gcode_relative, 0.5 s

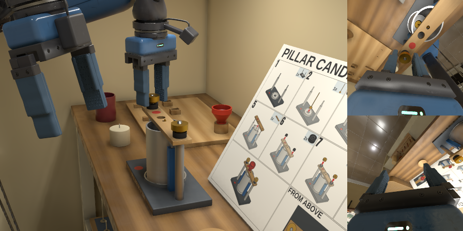R 342 -327 1082, 23 -10 -97, 49 87 3, 94. L 468 -8 1005, 0 0 -100, -79 -61 0, 40. Base. Camera 395 -861 1254, 13 94 -32, 99 -14 0

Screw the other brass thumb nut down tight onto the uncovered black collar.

T2 G91 G1 X0.5 Y0.1 Z-0.7 A0.0 B0.0 C-63.6 S20.9
